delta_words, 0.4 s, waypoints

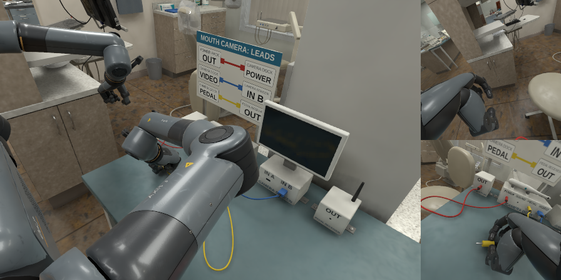R -144 580 622, -20 97 16, 77 6 63, 0, tips 16 35 106, 25 55 108, 6 45 64, -13 42 57. L -323 433 823, 16 97 20, 89 -5 -45, 9, tips 17 -28 107, 26 -65 109, 6 -44 75, -13 -40 67. Base. Camera 586, 2 59 81, 100 -3 0

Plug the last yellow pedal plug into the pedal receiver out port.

R right 43 up 45 near 27 tipnear 1 cw 4 tipleft 1t503505498i500495497m500500500r500502499 L right 0 open 1t499500500i500500500m500500499r500500500 B500500500
